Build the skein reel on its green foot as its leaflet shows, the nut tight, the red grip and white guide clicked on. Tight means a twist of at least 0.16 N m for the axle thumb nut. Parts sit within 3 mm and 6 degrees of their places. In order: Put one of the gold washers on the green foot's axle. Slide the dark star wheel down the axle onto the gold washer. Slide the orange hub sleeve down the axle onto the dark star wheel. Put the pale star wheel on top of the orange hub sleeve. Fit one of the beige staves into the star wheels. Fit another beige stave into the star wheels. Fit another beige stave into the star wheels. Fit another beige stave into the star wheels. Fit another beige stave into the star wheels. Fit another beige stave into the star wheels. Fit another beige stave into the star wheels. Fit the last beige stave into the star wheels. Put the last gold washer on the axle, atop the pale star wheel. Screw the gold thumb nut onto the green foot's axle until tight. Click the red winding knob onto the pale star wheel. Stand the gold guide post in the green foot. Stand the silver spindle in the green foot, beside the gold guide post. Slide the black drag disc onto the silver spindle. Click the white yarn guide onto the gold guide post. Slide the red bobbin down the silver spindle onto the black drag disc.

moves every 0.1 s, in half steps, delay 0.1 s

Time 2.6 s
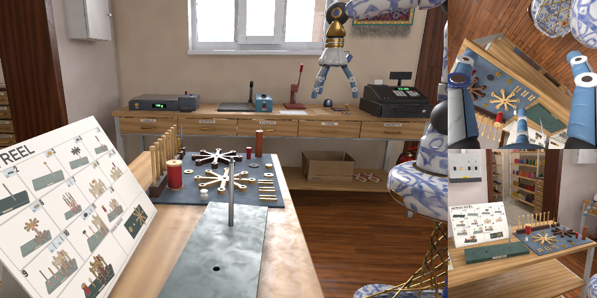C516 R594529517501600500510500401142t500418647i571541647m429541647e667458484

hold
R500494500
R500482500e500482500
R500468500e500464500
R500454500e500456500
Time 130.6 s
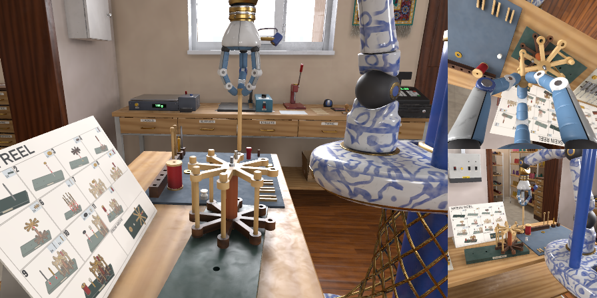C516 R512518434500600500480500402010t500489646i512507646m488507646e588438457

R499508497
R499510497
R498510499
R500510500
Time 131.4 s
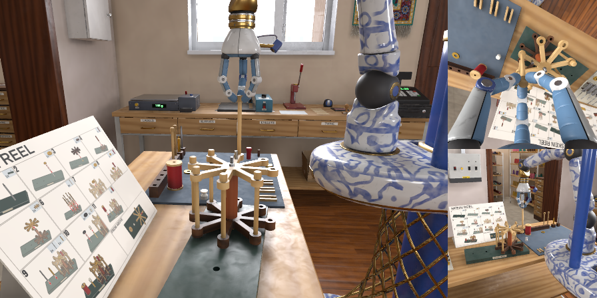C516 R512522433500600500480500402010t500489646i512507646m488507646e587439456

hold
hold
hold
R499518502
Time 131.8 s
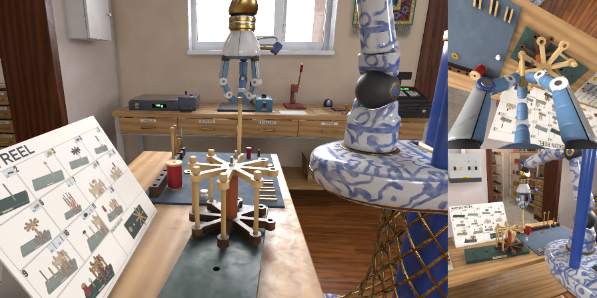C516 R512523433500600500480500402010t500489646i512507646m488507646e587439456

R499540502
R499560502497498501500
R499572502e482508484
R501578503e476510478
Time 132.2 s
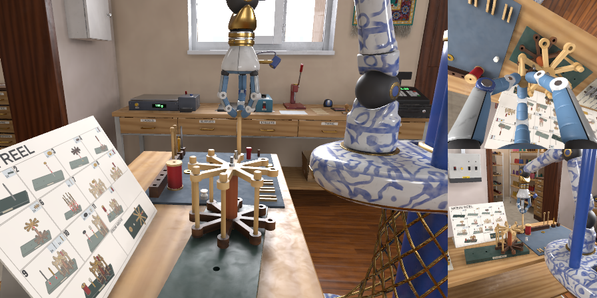C516 R512533434500600499480499402010t500489646i512507646m488507646e585439455

R499576502
R499562502
R500544500
R500522500
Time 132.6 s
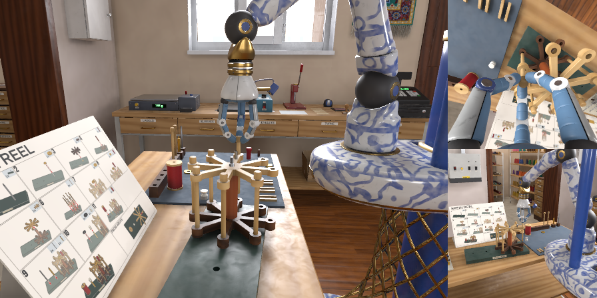C516 R512548434500600499480499402010t500489646i512507646m488507646e579442451

R502506501498502499500
hold
hold
R500500500
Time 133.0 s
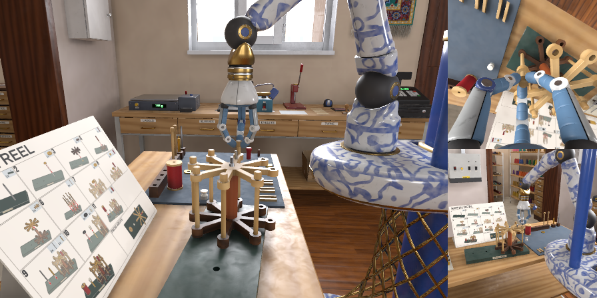C516 R512549434500600498480498402010t500489646i512507646m488507646e578442451

R500504500
R499508502499500502500
R499510502t500507496i487495493
R500508500
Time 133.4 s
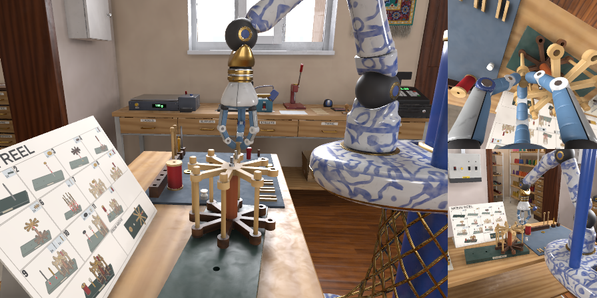C516 R512550434500600498480498402010t500489646i512507646m488507646e578442451

R500508500
R500510500
R500510500
R500508500
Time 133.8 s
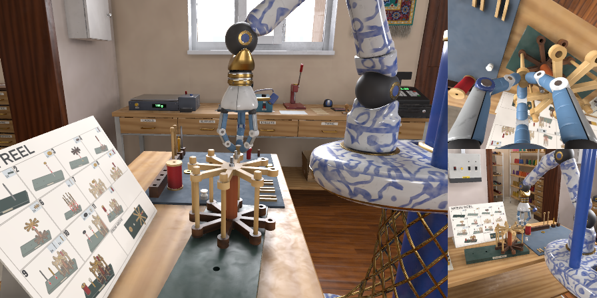C516 R512553434500600497480497402010t500488646i512507646m488506646e577443450

R500506500
hold
hold
hold
R502498501498500499500t500504498i494497497m507497497
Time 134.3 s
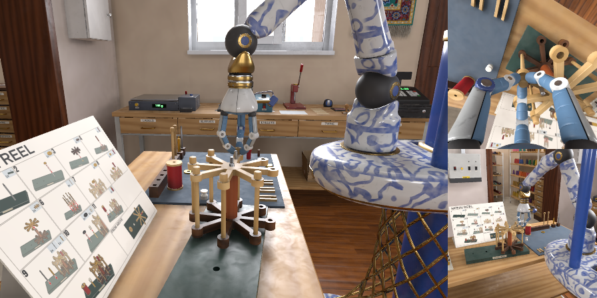C516 R512554434500600497480497402010t500488646i512507646m488506646e576443450

Rt500501500i499500500m501500500
R500500500t500499500i501500500m499500500
Rt500498500i501501500m499501500
Rt500498499i501501499m498501499
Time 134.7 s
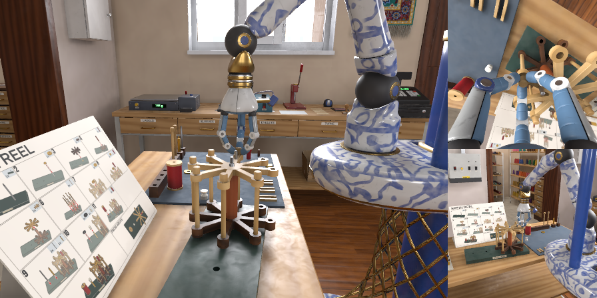C516 R512554434500600497480497402013t500487646i513508647m487507647e576443450

R500496500t500497500i502501500
R498478503t500491500i507504500m493504500
R492462514500502500500t500490501i508504501m492505501
R476464542500508500500i506504500
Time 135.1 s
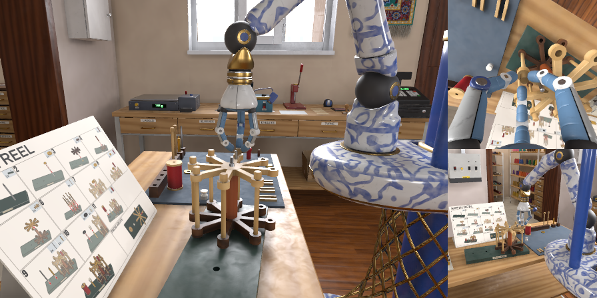C516 R511551435500600497480497402024t500480646i518510646m482510646e577443451

R457476570502516501500t500496500
R447492585502518501500t500498500m499501500
R446502587501518498500
R445506588503520499500
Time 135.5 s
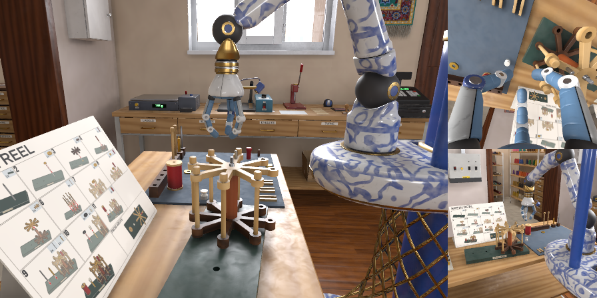C516 R502547449500600497469497405035t500474646i522513646m478513647e574443454

R444506590502520501500
R445506588501520503500
R445506588502520501500e451530514
R445506588502518501500e448534515
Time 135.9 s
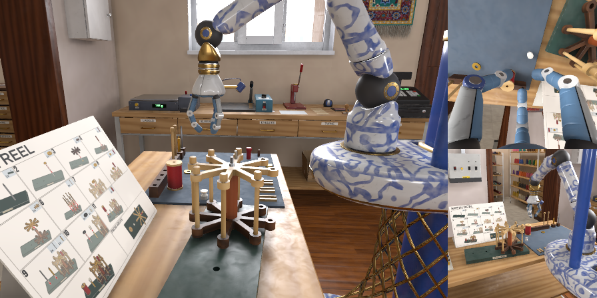C516 R490548469500600498455498411035t500474646i522513646m478513647e564448458

R446506587502518501500
R448506588502520501500
R445508588502520501500
R445508588502520504500
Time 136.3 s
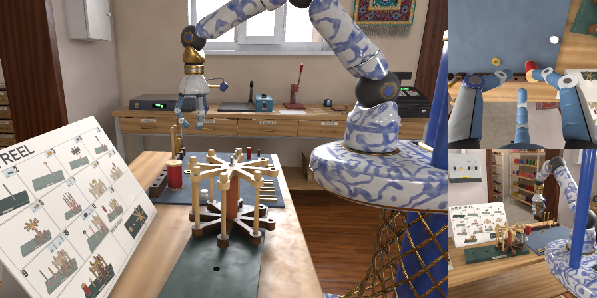C516 R480549485500600498444499417035t500474646i522513646m478513647e552457463

R446506587502520504500
R446506587502518501500
R445506588502518501500
R444508586501520503500
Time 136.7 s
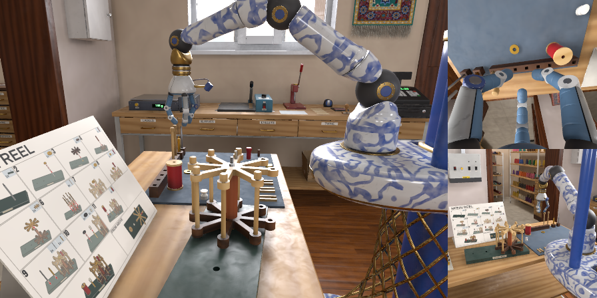C516 R467551507500600500431500427035t500474646i522513646m478513647e541469473

R449508579501518503500
R458510563502514501500
R471512546502510501500
R485508521
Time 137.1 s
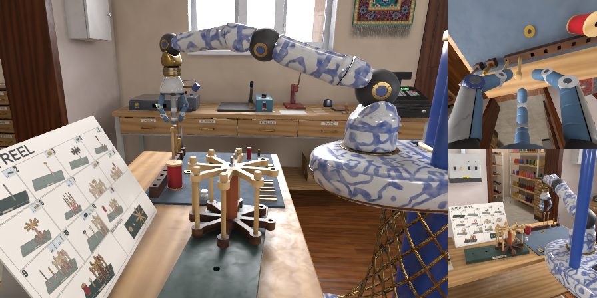C516 R457553523500600501423500436035t500474646i522513646m478513647e532490488

hold
hold
hold
hold
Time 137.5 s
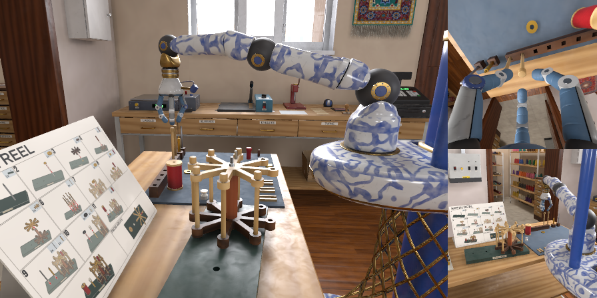C516 R456553524499600501422500437035t500474646i522513646m478513647e531497492

hold
R500514500t500505500i496498500m505497500
R499530502
R499536502t500505500i496498500m505497500
R499532502t500505500i496497500m505497500
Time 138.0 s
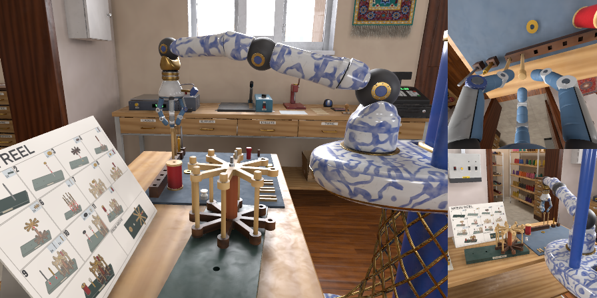C516 R456557525499600501422500437029t500478646i520512646m481511647e531497492

R500518500t500505500m505497500
Rt500505500i496497500m505497499
Rt500505500i496498500m505497499
Rt500505500i496498500m505497500
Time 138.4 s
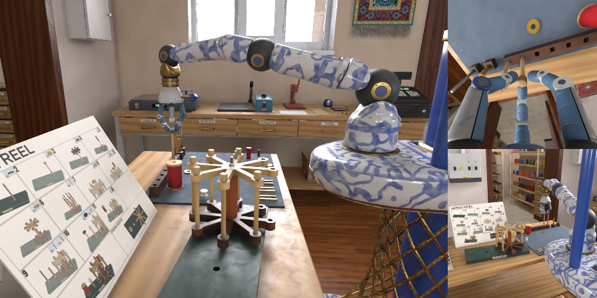C516 R456561525499600501422500437019t500483646i516509646m486508647e530497491

Rt500505500i496498500
Rt500502499i496498498m503498498
Rt500505496i492495495m508496494
Rt500509494i487492492m513493491
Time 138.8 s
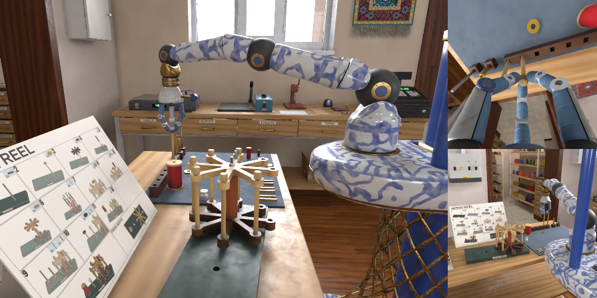C516 R456561525499600501422500437012t500487647i514508647m489506648e530497491

Rt500509495i488493493m512494493
hold
R500496500
R502476501501500503500
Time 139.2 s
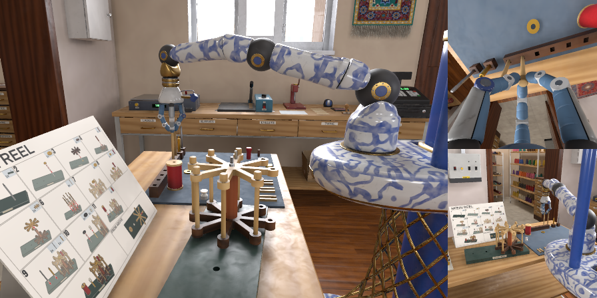C516 R456561525499600501422500437010t500487646i513507646m489506646e530497491

R503452499
R507426493501498503500
R511412483501496503500
R526420458501490503500
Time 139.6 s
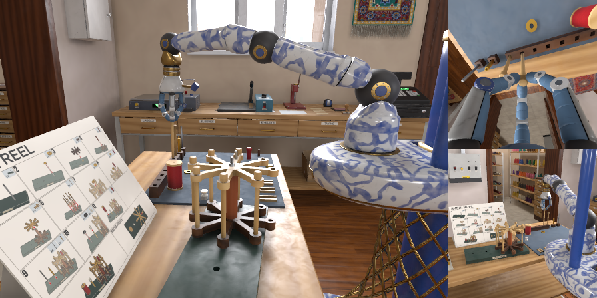C516 R456551524497600501423499437010t500487646i513508646m489506646e532491490

R541436434500484500500e540394428
R550444420501482498500
R550448420501482498500
R552448420499480497500
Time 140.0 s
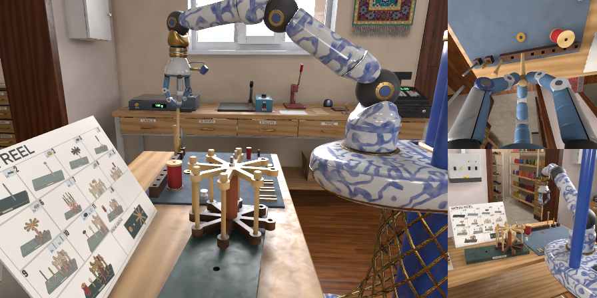C516 R465535509496600501431498428010t500487646i513508646m489506646e540470477

R552448420499480497500
R552450417499480497500
R549452417499480497500
R550452416499478497500
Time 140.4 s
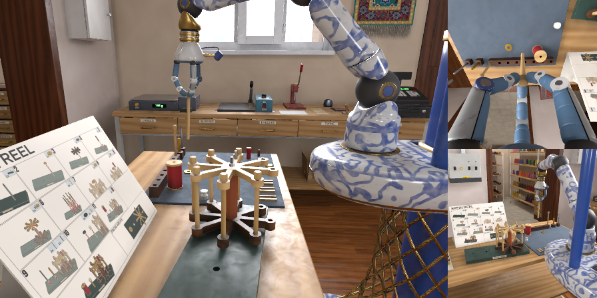C516 R476525492496600500442498418010t500487646i513508646m489506646e554455467

R552456417499478497500
R553462415499480497500
R554470413500480496500
R554476409500478496500
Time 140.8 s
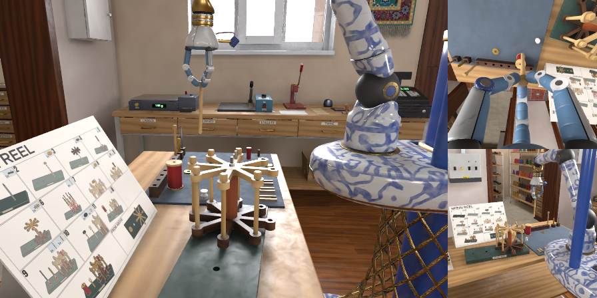C516 R487516473496600500456498410010t500487646i513508646m489506646e568445461

R554480409499478497500
R555486407499478497500
R556492410499478497500
R554496409499476497500
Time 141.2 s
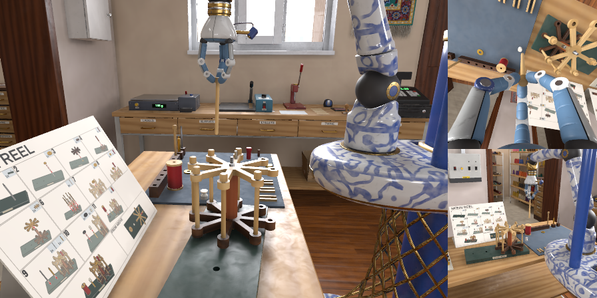C516 R500512454497600500472499404010t500487646i513508646m489506646e580440459

R555498407499476497500
R557500408499478497500
R557502408498478499500
R557504408498478499500
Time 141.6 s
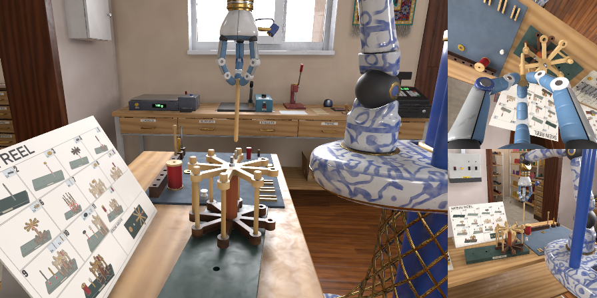C516 R512512434498600500489500401010t500487646i513508646m489506646e589438458

R557506408499478497500
R555510412499478497500
R552514417499480497500
R540522435498484499500
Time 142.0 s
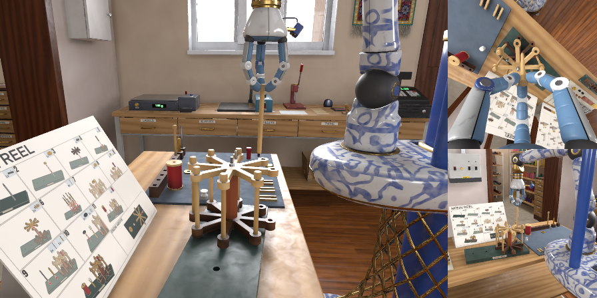C516 R524514414499600500505500400010t500487646i513508646m489506646e592437456

R525524459500490500500
R512516481
R503506495498498499500
hold
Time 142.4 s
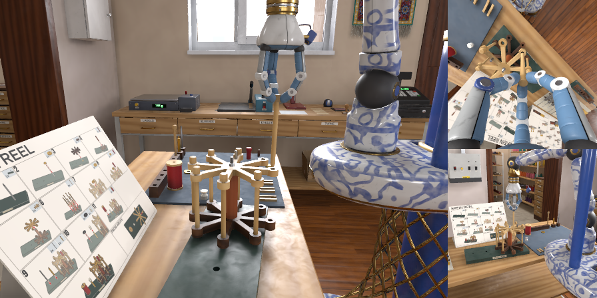C516 R529518406499600500512500401010t500487646i513508646m489506646e592438454

hold
hold
R501502503t500508497i489492494m512496494
R501508503
R501510503
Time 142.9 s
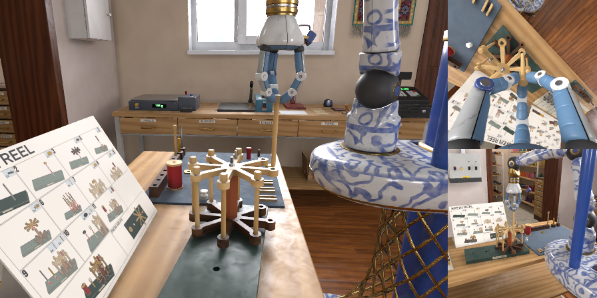C516 R529518406500600500512500401010t500487646i513508646m489506646e592438454

R499510502
R500510500i488493493m511495494
R500510500
R500510500
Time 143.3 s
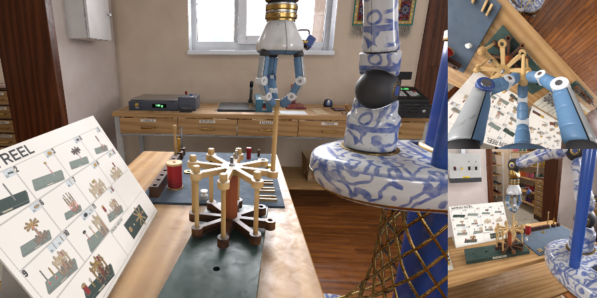C516 R529521407500600500512500401010t500488646i513507646m490506646e592438454

R499510502
R500498500
hold
hold
